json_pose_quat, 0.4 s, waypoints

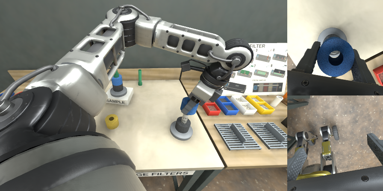R 315 -252 1110, 0 0 -100, 0 -100 0, 110. L 413 222 970, -8 28 -96, 97 26 -1, 53. Base. Head 53 38. Camera 92 69 1265, 47 63 -62, 80 -60 0
{"right": {"position": [0.315, -0.252, 1.110], "rotation": [0.000, 1.000, -0.001, 0.000], "gripper": 0.110}, "left": {"position": [0.413, 0.222, 0.970], "rotation": [0.119, -0.602, -0.784, -0.088], "gripper": 0.053}, "base": [0.000, 0.000, 0.000], "head": [0.925, 0.664]}

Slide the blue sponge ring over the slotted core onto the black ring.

{"left": {"position": [0.413, 0.223, 0.953], "rotation": [0.118, -0.602, -0.785, -0.088]}}
